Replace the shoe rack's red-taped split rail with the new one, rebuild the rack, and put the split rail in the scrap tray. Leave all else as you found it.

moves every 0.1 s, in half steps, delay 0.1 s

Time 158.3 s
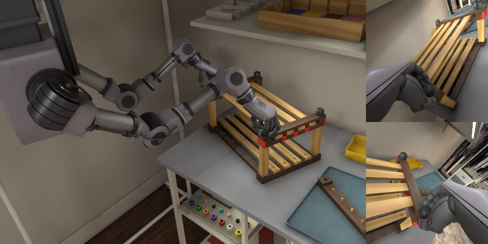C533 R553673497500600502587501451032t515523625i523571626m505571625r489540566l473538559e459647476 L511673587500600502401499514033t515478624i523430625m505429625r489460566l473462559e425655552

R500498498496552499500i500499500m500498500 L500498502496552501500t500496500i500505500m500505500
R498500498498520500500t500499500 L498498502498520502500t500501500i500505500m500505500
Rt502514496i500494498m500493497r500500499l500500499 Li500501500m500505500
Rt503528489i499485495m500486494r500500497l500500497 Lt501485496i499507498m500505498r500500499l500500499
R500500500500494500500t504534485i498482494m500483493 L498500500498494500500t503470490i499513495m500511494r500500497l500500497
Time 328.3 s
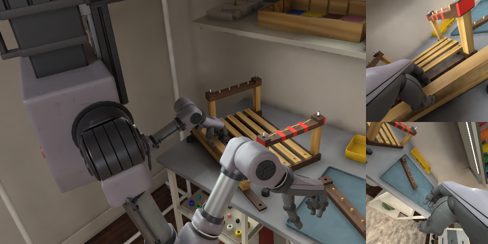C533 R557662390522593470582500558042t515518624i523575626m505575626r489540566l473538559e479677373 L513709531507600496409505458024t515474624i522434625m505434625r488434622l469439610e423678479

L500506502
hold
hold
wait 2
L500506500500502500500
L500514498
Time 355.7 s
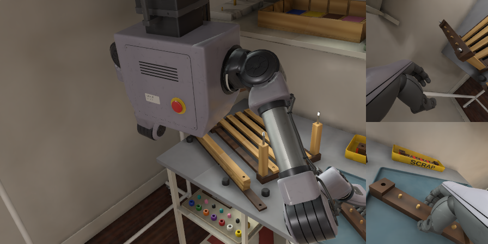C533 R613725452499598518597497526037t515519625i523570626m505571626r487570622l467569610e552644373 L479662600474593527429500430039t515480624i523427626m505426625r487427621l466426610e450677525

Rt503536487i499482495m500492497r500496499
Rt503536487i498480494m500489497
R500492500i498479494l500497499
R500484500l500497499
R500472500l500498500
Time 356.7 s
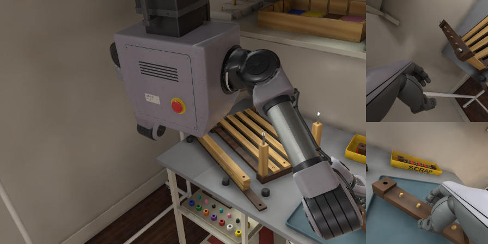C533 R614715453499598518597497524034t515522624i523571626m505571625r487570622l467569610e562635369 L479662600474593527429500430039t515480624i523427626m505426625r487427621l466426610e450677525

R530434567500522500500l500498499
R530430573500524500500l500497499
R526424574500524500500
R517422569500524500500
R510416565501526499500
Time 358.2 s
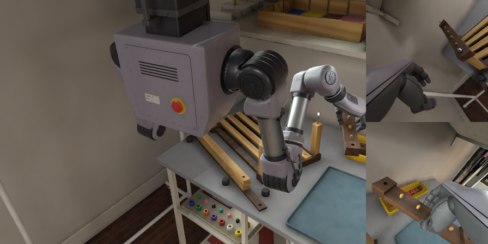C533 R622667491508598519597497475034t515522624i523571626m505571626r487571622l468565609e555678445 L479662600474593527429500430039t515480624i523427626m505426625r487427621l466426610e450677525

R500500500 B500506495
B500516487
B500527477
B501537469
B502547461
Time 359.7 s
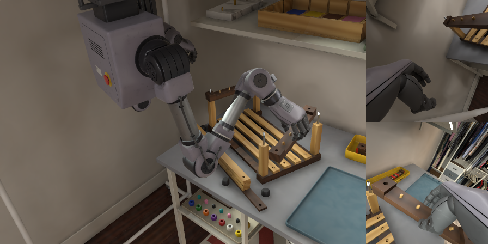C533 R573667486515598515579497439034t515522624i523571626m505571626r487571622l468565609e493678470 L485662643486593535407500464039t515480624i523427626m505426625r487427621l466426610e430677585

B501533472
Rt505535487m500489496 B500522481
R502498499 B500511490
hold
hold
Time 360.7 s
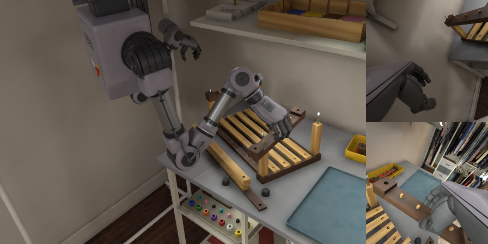C533 R562667487517598513573497431034t515522624i523571626m505571626r487570622l468565609e481678479 L490662651490593536404500473039t515480624i523427626m505426625r487427621l466426610e429677600

R520496526499512502500 L510500501
R539494547499522502500 L512500501500502500500
R551492565498530501500 L508500500500502500500
R558490573498534501500 L504500501
R558492573498534501500 L502500501
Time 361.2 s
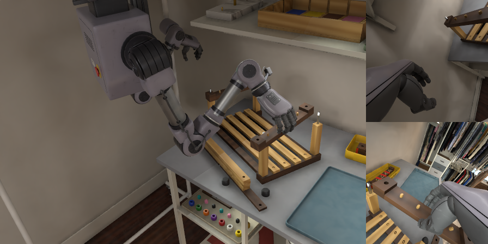C533 R570666496517598510561497421034t516522624i523571626m505571626r487570622l468565609e488675499 L492662651490593536403500475039t515480624i523427626m505426625r487427621l466426610e431677599

R547496560498528501500
R531504539499518502500
R516510519500510500500
R507512506500504500500
R499508502
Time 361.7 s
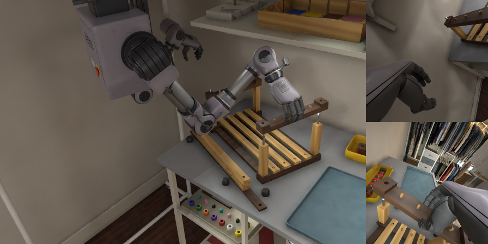C533 R580666509517598504543497410034t516522624i523571626m505571626r487570622l468565609e497667514 L492662652490593536403500475039t515480624i523427626m505426625r487427621l466426610e431677599

hold
R500500500
Rr500497500
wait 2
R501500498500498500500
R501502498501496502500
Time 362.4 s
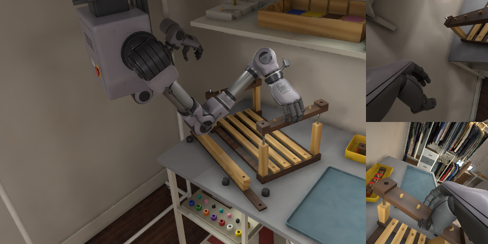C533 R580667510517598504543497410034t516522624i523571626m505571625r487570622l468565609e497667514 L492662652490593536403500475039t515480624i523427626m505426625r487427621l466426610e431677599

R501504498501494502500
R502506499501492502500
R502512499499494502500
R502514499499496502500t503535487r500496499
R500514500
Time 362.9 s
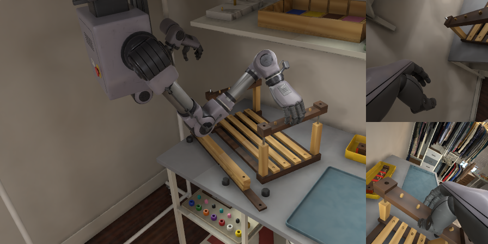C533 R580670509514599506547498412034t516522624i523571626m505571625r487570622l468565609e497668513 L492662652490593536403500475039t515480624i523427626m505426625r487427621l466426610e431677599

R500510500
R500506500
hold
hold
hold
R500500500
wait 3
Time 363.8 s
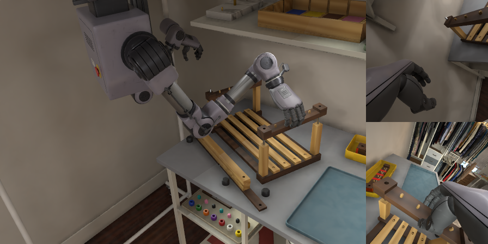C533 R580672509514599506548498412034t516522624i523571626m505571625r487570622l468565609e496669512 L492662652490593536403500475039t515480624i523427626m505426625r487427621l466426610e431677599

R502504501500498500500
R502508499
R502512499499498502500
R502510501
R502508501500498500500
hold
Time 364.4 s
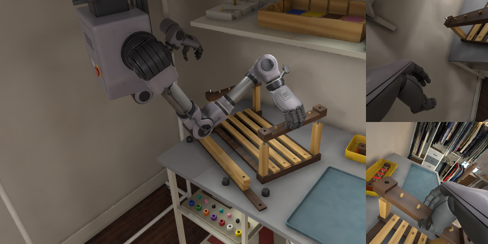C533 R581674509513599506549499413034t516522624i523571626m505571625r487570622l468565609e495669511 L492662652490593536403500475039t515480624i523427626m505426625r487427621l466426610e431677599

hold
R500508500
R500518500
R500532500
R498546501
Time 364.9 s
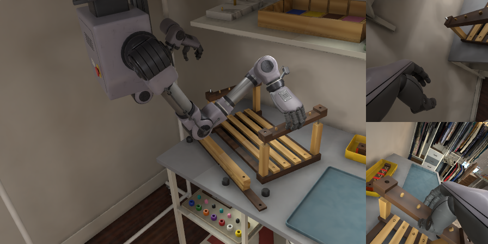C533 R581675509514599506549498413034t516522624i523571626m505570625r487570622l468565609e494670510 L492662651491593536403500475039t515480624i523427626m505426625r487427621l466426610e431676599

R497548503r500495499
R495546503
R498530501
R502506499t502524491i499482495m500494499r500497499l500495500
Rt501514496i499485496m500498501r500498500l500495500
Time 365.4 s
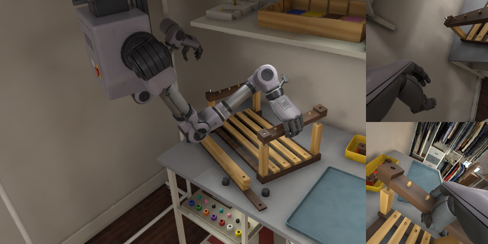C533 R581683509513599506549499413010t516537620i522564624m505560622r488565621l467568609e491671509 L492662652490593536403500475039t515480624i523427626m505426625r487427621l466426610e431677599

Rt501512497i499486496l500495500
Rt500509498i499488497m500501501l500496500
Rt500504500i499492499m500503501l500499500
Rt500502500i500495499
Rt500502499i500498499m500501500
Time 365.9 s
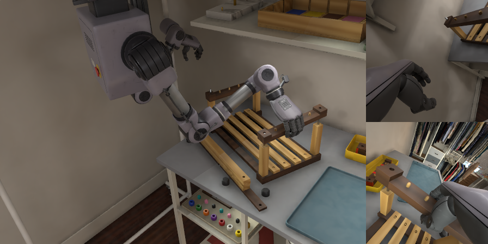C533 R581683509513599506549499413015t515533622i522564625m505560623r488563621l468568609e491671509 L492662652490593536403500475039t515480624i523427626m505426625r487427621l466426610e431677599

Rt500502499i500500499m500498500l500501500
Ri500501500m500499499r500501500
Rt500501499i500501500r500502500l500501500
Ri500501500m500501500l500501500
Rt500498500i500502500m500503501r500504500l499503500
Rt500493501i501506500m500509501r499506500l499505500
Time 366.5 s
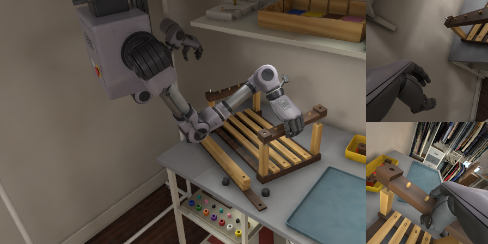C533 R581683509513599506549499413016t515532622i522566624m505560623r488565621l467569609e491671509 L492662652490593536403500475039t515480624i523427626m505426625r487427621l466426610e431677599

Rt500490502i501507500m500510501r499506501
Rt500489502i501507500m500508501l500502500
Rt500491502i500505501
Rt500497501m500502501r500501500
Rt500502500i500499501m500501501
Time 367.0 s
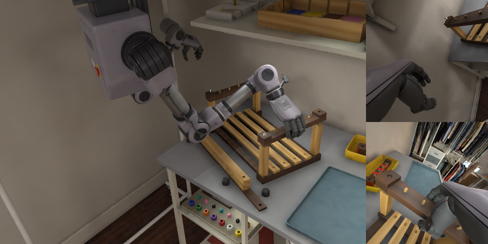C533 R581683509513599506549499413039t515519624i523576625m505572625r487572622l466574609e491671509 L492662652490593536403500475039t515480624i523427626m505426625r487427621l466426610e431677599

Ri500496500m500501501
Ri500496500
hold
Ri500497499
Rm500499499
Rt499502500
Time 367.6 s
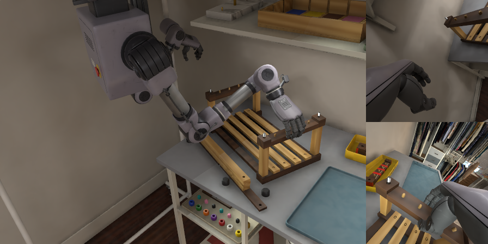C533 R581683509513599506549499413038t515520624i523574625m505573626r487573622l466574609e491671509 L492662652490593536403500475039t515480624i523427626m505426625r487427621l466426610e431677599

Ri500497500
Rt500506500m500498500r500497500l501497500
Rt501514497i500494499m500496499r500495500l501495500
Rt502519496i499491498m500494499
Rr500497499
R499500502t503526492i499486497m500492498r500495499
hold
R501500502t503527492i499485497m500491498r500496499l500498500
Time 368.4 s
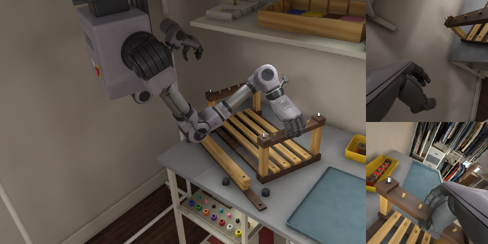C533 R581683509513599506549499413035t515523624i523573625m505572625r487571622l467569610e491671509 L492662651490593536403500475039t515480624i523427626m505426625r487427621l466426610e431677599

R501500502t502525493
R501500504t502523494i499486497m500492498
Rt502519495i499490498m500494498r500497499
Rt501514497i499492499m500495499r500498499
Rt501511498i500494499m500496499
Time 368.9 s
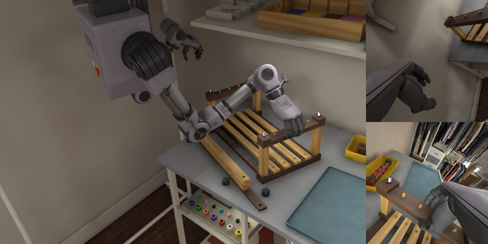C533 R581683510513599506549499413035t515522625i523573626m505572626r487570621l468568610e491671509 L492662651490593536403500475039t515480624i523427626m505426625r487427621l466426610e431677599

Rt501509498i500495499r500499500
Rt501508498m500497499
hold
Rt501513498i499493499m500496499
Rt501512498
Rt500504500i500498500m500499500
Rt500499500i500501500m500501500r500501500l500501500
hold
Rt500499500i500501500m500501500r500502500l500502500
Rt500499500i500501500m500501500
Rt500497500i500503500m500503500r500503500l499503500
Rt500494500i501506500m500507500r499508500l498508500
Rt500494500l498511500
Ri500503500
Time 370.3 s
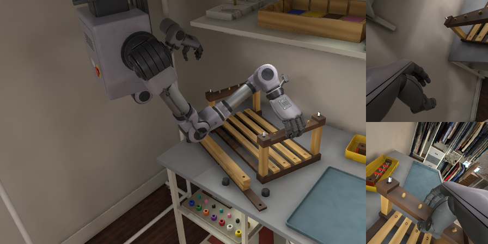C533 R581683510513599506549499413045t515517625i523577626m505576626r487575622l467573610e491671509 L492662652490593536403500475039t515480624i523427626m505426625r487427621l466426610e431677599

hold
hold
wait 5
R500494500
R500488500
R502474501
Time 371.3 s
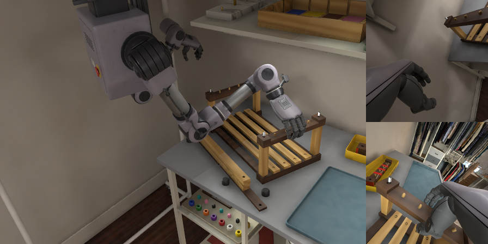C533 R581683510513599506549499413052t515513625i524580626m505580626r486580622l465581610e492671509 L492662652490593536403500475039t515480624i523427626m505426625r487427621l466426610e431677599

R500464500
R500460500
R500464500
R500470500
R500482500
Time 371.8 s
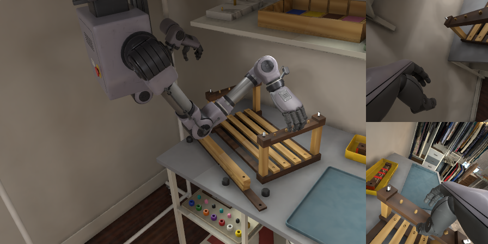C533 R581674510514599506549499413052t515513625i524580626m505580626r486580622l465581610e495669511 L492662652490593536403500475039t515480624i523427626m505426625r487427621l466426610e431677599

R500492500
hold
hold
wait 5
B499497500
B497491500
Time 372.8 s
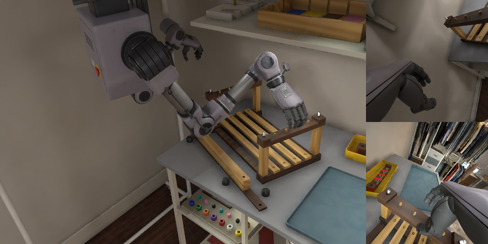C533 R581671510513599506549499413052t515513625i524580626m505580626r486580622l465581610e496668512 L492662652490593536403500475039t515480624i523427626m505426625r487427621l466426610e431677599

B493483499
R501500496 B489474499
B485464498
B482457498
B480450498
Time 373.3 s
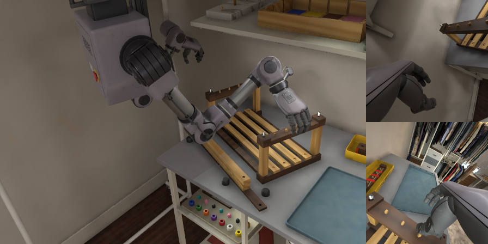C533 R582672498513599506549499413052t515513625i524580626m505580626r486580622l465581610e497668500 L493662640491593536403500475039t515480624i523427626m505426625r487427621l466426610e432677588

B478445498
B476440497
B474437497
B474437497
B474437498
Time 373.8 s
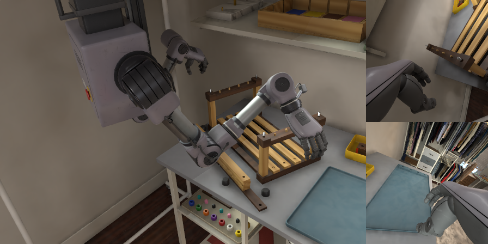C533 R584672463514599506548498412052t515513625i524580626m505580626r486580622l465581610e499668467 L496662606491593536403500476039t515480624i523427626m505426625r487427621l466426610e435677555

B474437497
B475440497
B477445498
B479449498
B482455498
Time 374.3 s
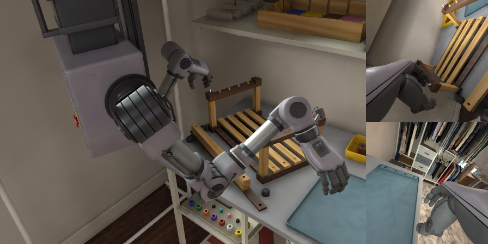C533 R585672427514599506547499412052t515513625i524580626m505580626r486580622l465581610e500668431 L499662571491593537403500477039t515480624i523427626m505426625r487427621l466426610e437677520

B485463498
B488471499
B492480499
B496489499
hold
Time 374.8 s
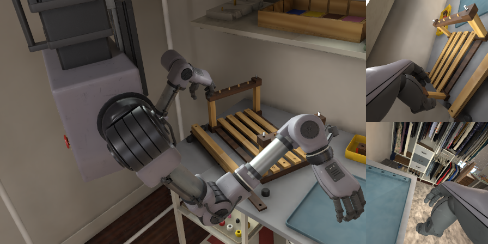C533 R586672406514599506547499412052t515513625i524580626m505580626r486580622l465581610e501668411 L501662550491593537403500477039t515480624i523427626m505426625r487427621l466426610e438677500

hold
hold
hold
hold
R500500502500494502500 L500508500498498500500
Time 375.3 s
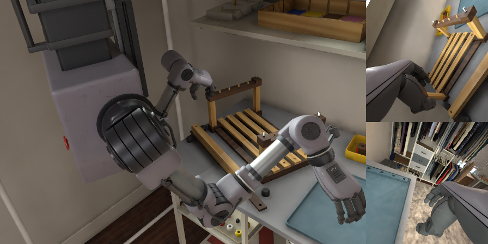C533 R586672405514599506547499412052t515513625i524580626m505580626r486580622l465581610e501668410 L501662550492593537403500478039t515480624i523427626m505426625r487427621l466426610e438677499

R499498504497488503500 L501516496496496499500
R497496503497480505500 L504528493492496498500
R495494503497472505500 L507538489489494495500
R492494500494468507500 L507542485487494495500
R491494496494466509500 L510542482487494495500
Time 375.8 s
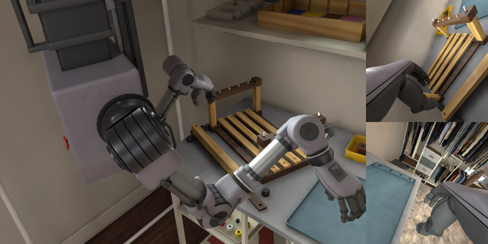C533 R585671406509599505561499421052t515513625i524580626m505580626r486580622l465581610e500669409 L502669548492595530404500474039t515480624i523427626m505426625r487427621l466426610e435677497

R491494494494466509500 L512544482489494495500
R492492492492466506500 L512542482489496495500
R489492493492466506500 L510544482487496495500
R489494495492466506500 L510542482487494493500
R487494493490466506500 L512542482489494493500
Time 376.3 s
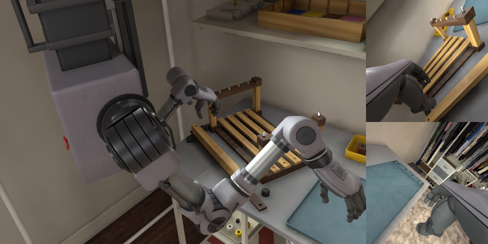C533 R582669404501600500583499444052t515513625i524580626m505580626r486580622l465581610e499670406 L505681542495598518405501469039t515480624i523427626m505426625r487427621l466426610e430679491

R488494491491466504500 L510544482489496495500
R489492493491466504500 L510542482489496495500
R489494495491466504500 L510544482487494493500
R487494493489466504500 L512544482487494493500
R487494493489466504500 L510544482487494493500
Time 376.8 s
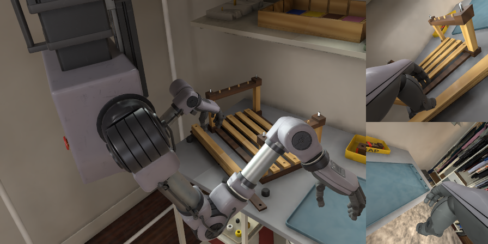C533 R579667402498600490596499473052t515513625i524580626m505580626r486580622l465581610e497672403 L508692537500600507407502464039t515480624i523427626m505426625r487427621l466426610e426679485

R487492493489466502500 L512542482489494493500
R487494493489466502500 L510542482489496493500
R487494495489466502500 L510542482489496493500
R487494495490466500500 L510542484489496495500
R487492493490468498500 L507534489493496496500
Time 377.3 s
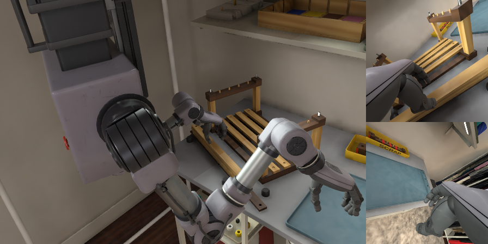C533 R575665400502598480600499506052t515513625i524580626m505580626r486580622l465581610e495674399 L511704532505600497409503459039t515480624i523427626m505426625r487427621l466426610e423679481

R487494493490466500500 L504528493497498497500
R485494493490466500500 L501518496
R487494493490468498500 L502508498
R485494493491466496500
R485494493491466496500
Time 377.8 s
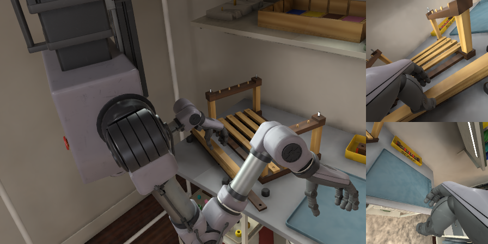C533 R572663398511595472593500536052t515513625i524580626m505580626r486580622l465581610e493675392 L512709530507600494409503458039t515480624i523427626m505426625r487427621l466426610e422679479

R487494493491468496500
R489494493493474496500
R493496496497482497500
R497498497498490500500
R498500500
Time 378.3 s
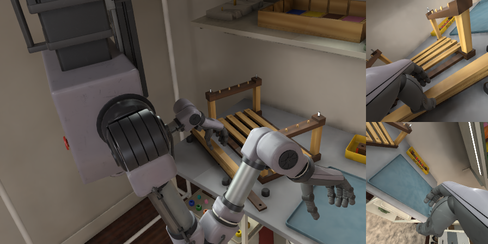C533 R570662396521593470582500557052t515513625i524580626m505580626r486580622l465581610e491676382 L512709530507600494409503458039t515480624i523427626m505426625r487427621l466426610e422679479

hold
hold
hold
L500506500
L500514500
L500524500
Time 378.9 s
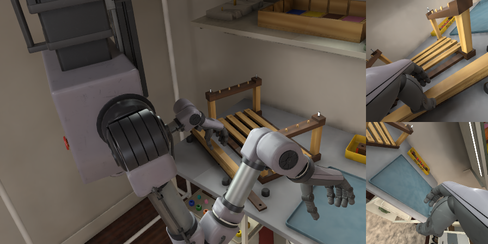C533 R570662396521593470581500558052t515513625i524580626m505580626r486580622l465581610e491676381 L512710530507600494409504458039t515480624i523427626m505426625r487427621l466426610e422679479

L502528500t500497500i500502500m500502500r500501500
L502522500t500494500i499506500m500505500r500505500l501503499
L500514498t500491500i499509500m500508500r501508500l501506499
Lt500490500i499506500m500510500r501510500l502509500
Lt500499500i500501500m500505500r500504500l501505500
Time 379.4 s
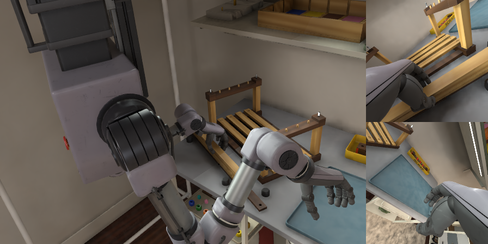C533 R570662396521593470581500558052t515513625i524580626m505580626r486580622l465581610e491676381 L513715530507600494409504458029t515475624i522431626m505431625r487431621l467429609e421679479

L500502500t501492498i500505499m500501499r500501500l501505500
Lt502481494i499510497m500502498r500502499l501503500
Lt503473490i499514495m500504497r500503499
Li499513496m500506498
Lt502475492i499515496m500508498l500502500
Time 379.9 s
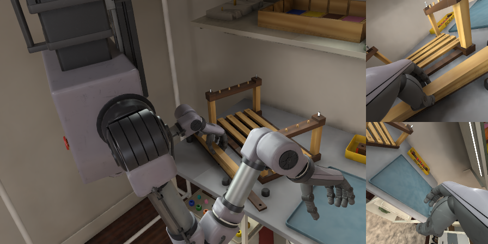C533 R570662396521593470581500558052t515513625i524580626m505580626r486580622l465581610e491676381 L513716530507600494409503458025t515473624i522433625m505433625r487433622l469437609e421679479

hold
hold
L500494500
L500486500
L500474500
L500464500
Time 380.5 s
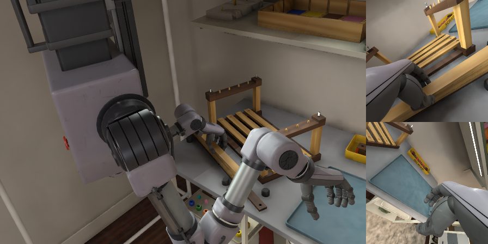C533 R570662396521593470581500558052t515513625i524580626m505580626r486580622l465581610e491676381 L513714530507600494409503458024t515473624i522434626m505433625r487433622l469439609e421679479

L505448503
L509434504
L515414506
L519402506
L523396509
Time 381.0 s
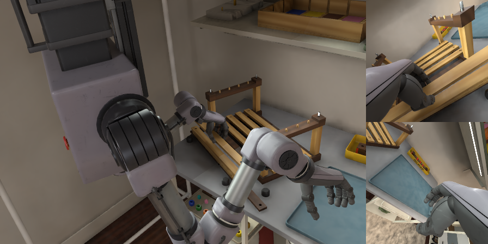C533 R570662396521593470581500558052t515513625i524580626m505580626r486580622l465581610e491676381 L514699531507600494409504458024t515473624i522434626m505433626r487433622l469439609e427679481

L523392509
L523392507
L527396508
L539408517502500500500
L551430528505500503500
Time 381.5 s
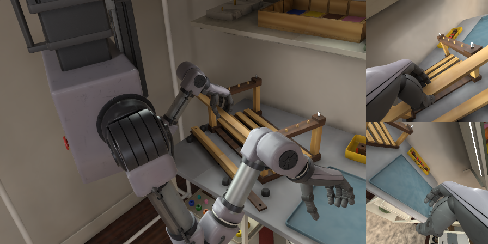C533 R570662396521593470581500558052t515513625i524580626m505580626r486580622l465581610e491676381 L520671533507600494409504458024t515473624i522434626m505433626r487433622l469439609e448676488

L568458536507500504500
L579482541
L571516539
L554544531498500498500
L537558519495502495500
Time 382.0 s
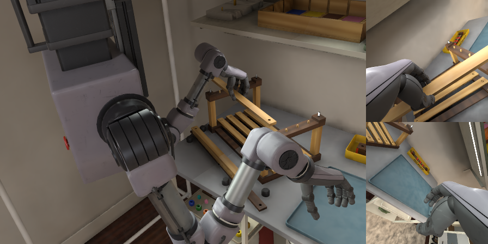C533 R570662396522593470581500558052t515513625i524580626m505580626r486580622l465581610e491676381 L538662542505600498409503458024t515473624i522434626m505433626r487433622l469439609e466667497

L523556509493502494500
L509542504
L504526501
hold
L500504500
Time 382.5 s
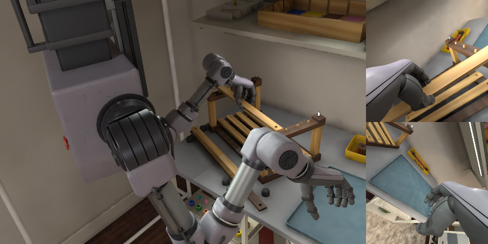C533 R570662396521593470581500558052t515513625i524580626m505580626r486580622l465581610e491676381 L543673545507600494409504459024t515473624i522434626m505433626r487433622l469439609e462669499

hold
hold
hold
L500500502
L500504502
L498508502
